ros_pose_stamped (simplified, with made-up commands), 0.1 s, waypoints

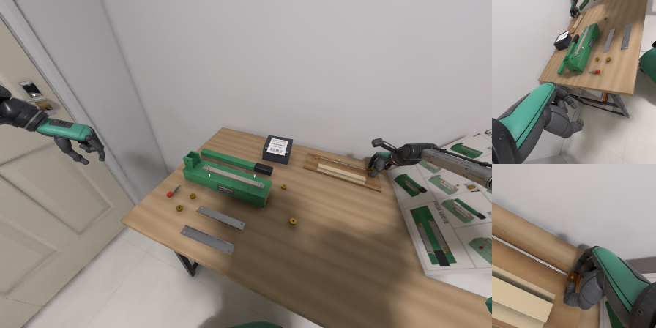R 565 -643 11, 8 11 -99, 80 -60 0, 17, tips 17 24 106, 17 69 108, 7 44 74, -10 40 66, -21 40 59. L 623 382 152, 0 0 -100, -24 97 0, 14, tips 15 -26 124, 15 -67 125, 6 -43 74, -10 -40 66, -21 -39 59. Base. Head -10 33. Camera 149 -15 490, 74 -15 -66, -17 -98 2
right_pose: {position: {x: 0.5647, y: -0.6429, z: 0.0112}, orientation: {x: -0.892, y: -0.447, z: -0.062, w: 0.031}}
right_gripper: {position: 0.0174}
right_thumb: {thumb_x: 0.0172, thumb_y: 0.0243, thumb_z: 0.1061}
right_index: {index_x: 0.0168, index_y: 0.0695, index_z: 0.1082}
right_middle: {middle_x: 0.0066, middle_y: 0.0438, middle_z: 0.0741}
right_ring: {ring_x: -0.0098, ring_y: 0.0403, ring_z: 0.0657}
right_little: {little_x: -0.0214, little_y: 0.0395, little_z: 0.0591}
left_pose: {position: {x: 0.6231, y: 0.3824, z: 0.1517}, orientation: {x: 0.123, y: -0.992, z: 0.001, w: 0.001}}
left_gripper: {position: 0.0140}
left_thumb: {thumb_x: 0.0153, thumb_y: -0.0263, thumb_z: 0.1244}
left_index: {index_x: 0.0153, index_y: -0.0674, index_z: 0.1253}
left_middle: {middle_x: 0.0062, middle_y: -0.0431, middle_z: 0.0739}
left_ring: {ring_x: -0.0099, ring_y: -0.0399, ring_z: 0.0659}
left_little: {little_x: -0.0215, little_y: -0.0392, little_z: 0.0595}
base: {forward: 0.0000, left: 0.0000, turn_left: 0.000}
head: {pan: -0.174, tilt: 0.577}

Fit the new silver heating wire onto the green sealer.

right_pose: {position: {x: 0.5650, y: -0.6430, z: 0.0101}, orientation: {x: -0.889, y: -0.452, z: -0.059, w: 0.032}}
right_gripper: {position: 0.0080}
right_thumb: {thumb_x: 0.0172, thumb_y: 0.0292, thumb_z: 0.1062}
right_index: {index_x: 0.0181, index_y: 0.0598, index_z: 0.1075}
right_middle: {middle_x: 0.0066, middle_y: 0.0438, middle_z: 0.0742}
right_ring: {ring_x: -0.0099, ring_y: 0.0410, ring_z: 0.0648}
right_little: {little_x: -0.0216, little_y: 0.0400, little_z: 0.0587}
left_pose: {position: {x: 0.6232, y: 0.3821, z: 0.1518}, orientation: {x: 0.128, y: -0.992, z: 0.000, w: 0.002}}
left_gripper: {position: 0.0146}
left_thumb: {thumb_x: 0.0155, thumb_y: -0.0267, thumb_z: 0.1244}
left_index: {index_x: 0.0152, index_y: -0.0673, index_z: 0.1253}
left_middle: {middle_x: 0.0066, middle_y: -0.0426, middle_z: 0.0735}
left_ring: {ring_x: -0.0100, ring_y: -0.0400, ring_z: 0.0653}
left_little: {little_x: -0.0209, little_y: -0.0392, little_z: 0.0590}
head: {pan: -0.163, tilt: 0.576}
